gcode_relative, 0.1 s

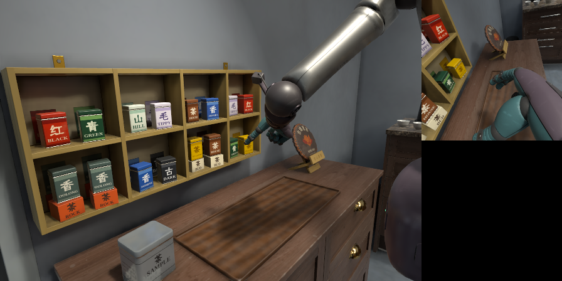R 527 -152 1072, 73 -8 -68, -11 -99 0, 90, tips 15 -6 124, 24 99 126, 7 99 125, -10 40 66, -21 39 59. Base. Camera 99 472 1241, 70 -68 -22, -70 -71 -4

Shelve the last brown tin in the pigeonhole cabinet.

G91 G1 X0.0 Y0.0 Z0.0 A0.0 B0.0 C0.0 S89.8
